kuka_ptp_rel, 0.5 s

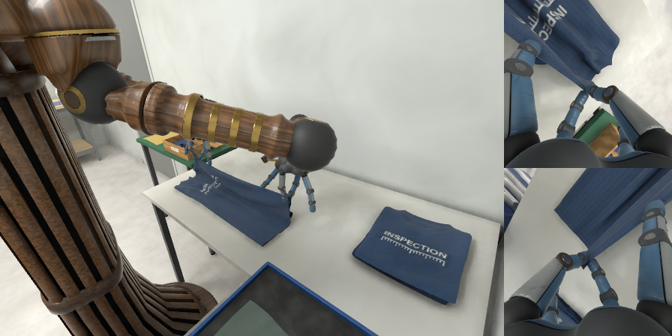R joints 47 75 -104 98 84 -91 42, 596 -243 124, -28 -6 -96, 94 18 -29, 0, tips 0 -9 180, 128 0 171, 1 10 180, -116 0 177. L joints -41 70 106 113 -80 -91 -65, 481 372 123, -28 -5 -96, -94 -18 29, 0, tips 0 7 180, 115 0 177, 1 -11 179, -116 0 177. Torso joints 440. Base. Camera 58 -861 694, 47 75 -47, 82 -57 -8

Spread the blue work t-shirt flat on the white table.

R: PTP_REL {A1 4.23, A2 2.32, A3 1.74, A4 8.73, A5 3.11, A6 -3.44, A7 3.96}
R: GRIP(0.1)
L: PTP_REL {A1 -2.47, A2 1.57, A3 -2.09, A4 8.15, A5 -3.62, A6 -3.42, A7 -5.33}
